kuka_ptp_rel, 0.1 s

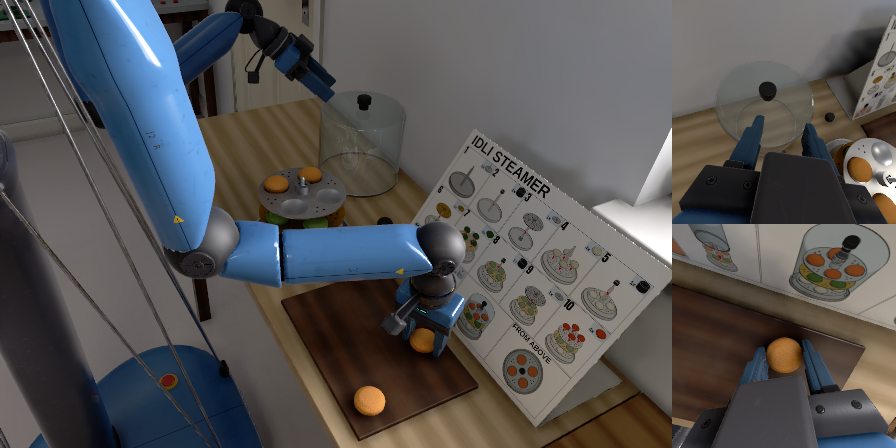R joints 22 3 89 6 -87 -50, 457 -344 29, 12 6 -99, 46 -89 0, 46. L joints 9 -4 122 29 -77 -35, 533 181 238, 66 -38 -65, -50 -87 0, 52. Torso joints 731. Base. Camera 16 -785 744, 39 68 -63, 88 -47 5

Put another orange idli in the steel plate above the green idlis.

R: GRIP(36.1)
